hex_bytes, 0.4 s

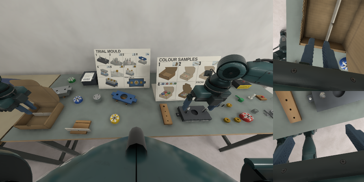R 282 354 238, 0 100 -1, 100 0 -1, 110. L -550 409 259, 0 100 0, -1 0 100, 18. Base. Head 0 46. Camera 533, 0 72 70, 100 0 0

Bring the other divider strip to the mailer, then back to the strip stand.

8008008008008008000005424E87537E8809815C95800800800800800
